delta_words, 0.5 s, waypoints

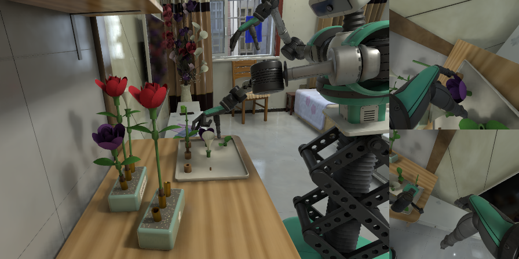R 235 57 1243, 0 100 0, -98 0 18, 96, tips 15 -12 123, 21 106 124, 4 106 125, -13 107 122, -28 104 102. L 35 406 1051, -23 92 -32, 97 19 -16, 96, tips 15 11 124, 24 -101 126, 7 -104 125, -10 -40 66, -22 -39 60. Base. Camera 472, -2 34 94, 100 4 0

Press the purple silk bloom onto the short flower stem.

R right 0 L down 10 tipaway 0t500500501i500497499m500500500r500500500l500500500 B500500500
